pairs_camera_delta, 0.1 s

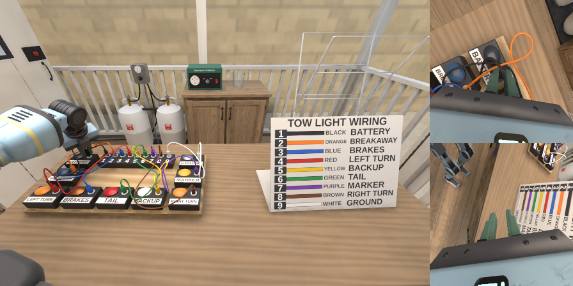R 427 136 242, -52 50 69, -43 -85 30, 21. L -515 36 683, -28 61 74, 62 -47 63, 13. Base. Head 17 35. Camera 1363, 0 -81 -58

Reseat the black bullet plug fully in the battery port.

R: position x=-1 y=+0 z=+0 | L: position x=-1 y=+9 z=+6 rotation rx=-0.2 ry=+0.0 rz=+0.0 grip=-6 | base forward=+0 left=+0 turn_left=+0.0
